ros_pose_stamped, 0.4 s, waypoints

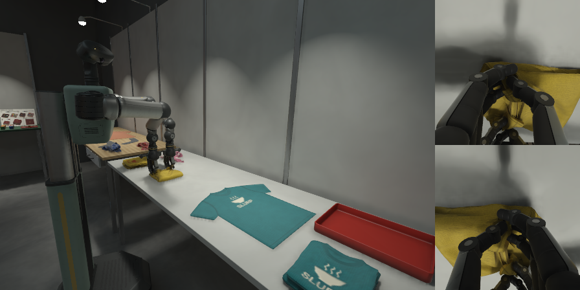R 345 182 39, -1 -1 -100, -34 94 -1, 3, tips 0 -9 144, 23 -6 144, 0 12 147, -23 3 145. L 466 229 38, 0 0 -100, 33 -94 0, 2, tips 0 7 144, 23 6 144, 0 -13 147, -23 -7 146. Base. Camera 226 -1251 533, 37 90 -22, 93 -38 1
right_pose: {position: {x: 0.3446, y: 0.1817, z: 0.0386}, orientation: {x: 0.171, y: -0.985, z: 0.006, w: 0.005}}
right_gripper: {position: 0.0032}
right_thumb: {thumb_x: 0.0000, thumb_y: -0.0086, thumb_z: 0.1436}
right_index: {index_x: 0.0230, index_y: -0.0062, index_z: 0.1437}
right_middle: {middle_x: 0.0000, middle_y: 0.0123, middle_z: 0.1466}
right_ring: {ring_x: -0.0230, ring_y: 0.0027, ring_z: 0.1455}
left_pose: {position: {x: 0.4657, y: 0.2288, z: 0.0381}, orientation: {x: 0.986, y: 0.170, z: -0.003, w: 0.001}}
left_gripper: {position: 0.0020}
left_thumb: {thumb_x: 0.0000, thumb_y: 0.0067, thumb_z: 0.1442}
left_index: {index_x: 0.0230, index_y: 0.0055, index_z: 0.1438}
left_middle: {middle_x: 0.0000, middle_y: -0.0130, middle_z: 0.1473}
left_ring: {ring_x: -0.0230, ring_y: -0.0068, ring_z: 0.1463}
base: {forward: 0.0000, left: 0.0000, turn_left: 0.000}

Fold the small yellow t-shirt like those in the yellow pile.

right_pose: {position: {x: 0.3430, y: 0.1862, z: 0.0386}, orientation: {x: 0.172, y: -0.985, z: -0.004, w: 0.005}}
right_gripper: {position: 0.0387}
right_thumb: {thumb_x: 0.0000, thumb_y: -0.0303, thumb_z: 0.1454}
right_index: {index_x: 0.0230, index_y: 0.0235, index_z: 0.1467}
right_middle: {middle_x: 0.0000, middle_y: 0.0284, middle_z: 0.1467}
right_ring: {ring_x: -0.0230, ring_y: 0.0242, ring_z: 0.1467}
left_pose: {position: {x: 0.4637, y: 0.2317, z: 0.0382}, orientation: {x: 0.986, y: 0.169, z: -0.002, w: -0.009}}
left_gripper: {position: 0.0380}
left_thumb: {thumb_x: 0.0000, thumb_y: 0.0298, thumb_z: 0.1451}
left_index: {index_x: 0.0230, index_y: -0.0238, index_z: 0.1471}
left_middle: {middle_x: 0.0000, middle_y: -0.0285, middle_z: 0.1466}
left_ring: {ring_x: -0.0230, ring_y: -0.0259, ring_z: 0.1468}
base: {forward: 0.0000, left: -0.0001, turn_left: 0.000}
